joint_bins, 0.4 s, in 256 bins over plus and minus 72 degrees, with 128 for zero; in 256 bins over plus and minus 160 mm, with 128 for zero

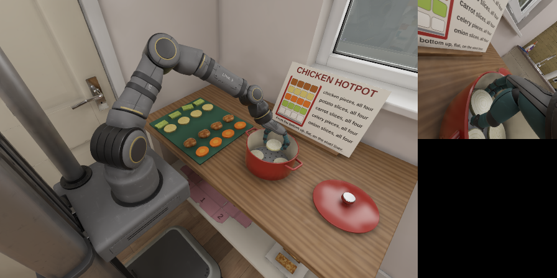R joints -28 52 -48 96 3 29 68, 534 -162 62, 0 0 -100, 31 -95 0, 53, tips 13 7 105, 18 72 106, 4 72 105. Torso joints 572. Base. Camera -33 -431 625, 49 56 -67, 72 -69 -4

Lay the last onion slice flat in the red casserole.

130 136 131 125 130 125 131 120 128 128 128 128 128 128 128 128 128 128 128 128 128
